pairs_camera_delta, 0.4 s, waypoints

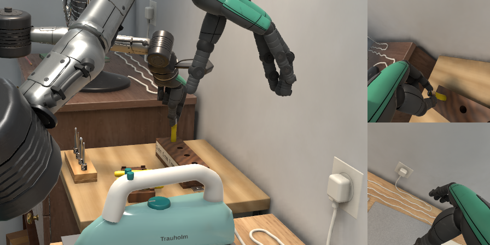R 67 -50 726, -4 95 30, 97 -3 22, 96, tips 15 -12 123, 21 106 124, 4 106 125, -13 107 122, -28 104 102. L -23 -8 1366, -10 93 35, -30 31 -90, 2, tips 15 -35 124, 16 -59 125, 6 -44 68, -10 -42 61, -21 -40 55. Base. Camera 1311, 4 -95 -30

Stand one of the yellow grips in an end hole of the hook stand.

R: position x=+0 y=+0 z=+0 thumb thumb_x=+0 thumb_y=+0 thumb_z=+0 | L: position x=-1 y=-13 z=-6 rotation rx=-0.5 ry=+0.0 rz=-0.1 grip=+4 thumb thumb_x=+0 thumb_y=+2 thumb_z=+0 index index_x=+0 index_y=-3 index_z=+0 middle middle_x=+0 middle_y=+0 middle_z=+0 ring ring_x=+0 ring_y=+0 ring_z=+0 little little_x=+0 little_y=+0 little_z=+0 | base forward=+0 left=+0 turn_left=+0.0
